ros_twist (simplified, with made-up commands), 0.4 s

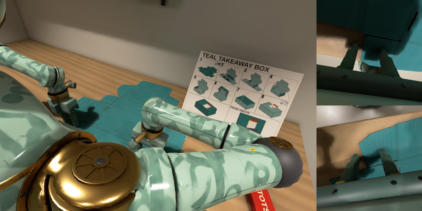R 346 -174 16, -1 12 -99, 0 99 12, 44. L 350 186 16, 0 -11 -99, 0 -99 11, 45. Base. Camera 2 -337 523, 75 28 -60, 40 -91 6

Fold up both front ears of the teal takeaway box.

right_twist: {linear: {x: -0.002, y: 0.046, z: 0.002}, angular: {x: 0.00, y: 0.00, z: 0.00}}
right_gripper: {position: 0.045}
left_twist: {linear: {x: -0.001, y: -0.047, z: 0.006}, angular: {x: 0.00, y: 0.00, z: 0.00}}
left_gripper: {position: 0.045}
cmd_vel: {linear: {x: 0.000, y: 0.000}, angular: {z: 0.000}}
